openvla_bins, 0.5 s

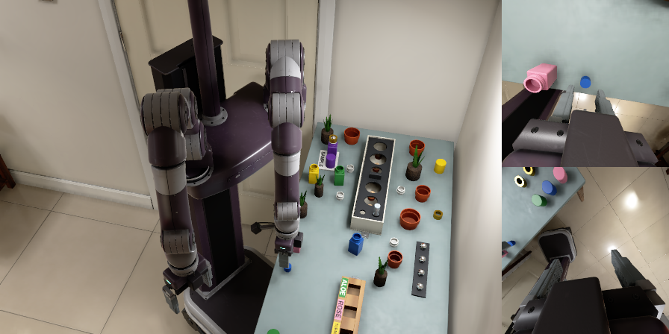R -148 312 1332, 5 70 71, -71 52 -47, 94. L 106 269 1618, 4 71 71, -27 69 -67, 42. Base. Camera 2210, -5 -70 -71

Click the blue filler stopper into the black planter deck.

128 128 128 128 128 128 255 132 151 151 127 129 127 113 128 128 128
